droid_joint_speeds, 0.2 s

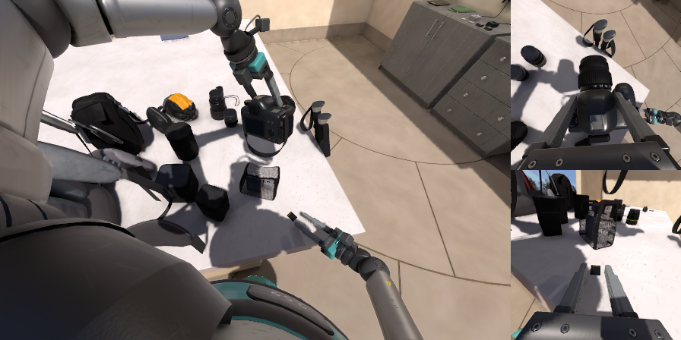R joints -5 18 -15 67 -72 52 -115, 335 -47 38, 42 85 -32, 90 -45 0, 34. L joints 98 49 -105 90 99 -55 -155, 520 159 333, 29 -32 -90, -27 -93 24, 72. Torso joints 534. Camera 78 26 652, 53 20 -82, 36 -93 0

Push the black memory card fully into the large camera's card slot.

[0.22, -0.18, -0.04, -0.44, 0.01, 0.05, -0.23, 0.58, -0.01, 0.00, 0.00, -0.02, 0.01, 0.00, -0.02, 0.23, 0.000]
